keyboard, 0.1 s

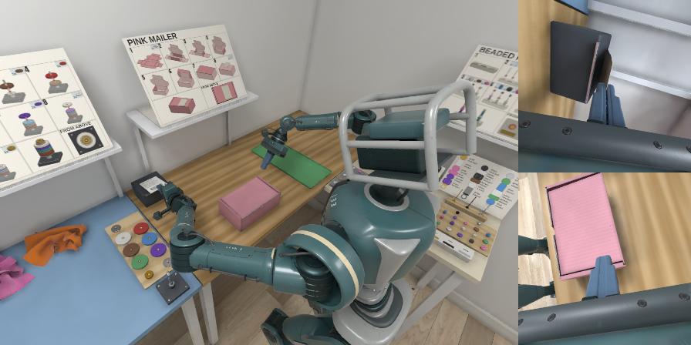R 58 707 876, -42 81 -40, -68 1 74, 0. L -365 761 773, -69 19 70, -14 -98 13, 0. Base. Camera 1663, 3 65 76, 100 -5 0

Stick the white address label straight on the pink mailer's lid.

L> d11 r10 s11 l1
